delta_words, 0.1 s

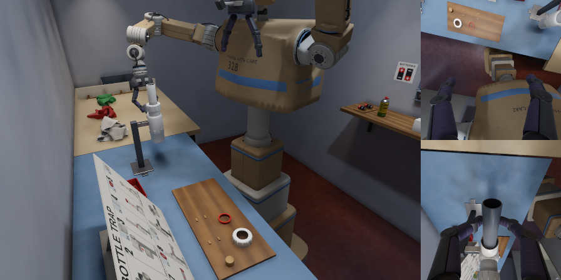R -291 396 1086, 12 96 -24, 90 0 43, 24, tips 0 -20 145, 0 21 146. L 86 120 820, 0 100 0, -63 0 77, 126, tips 0 75 146, 0 -74 147. Base. Camera 592, -1 46 89, 100 3 0

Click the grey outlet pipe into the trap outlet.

R right 5 down 1 near 12 close 15t500534481i500450465 L right 0 tipaway 0 B500500500
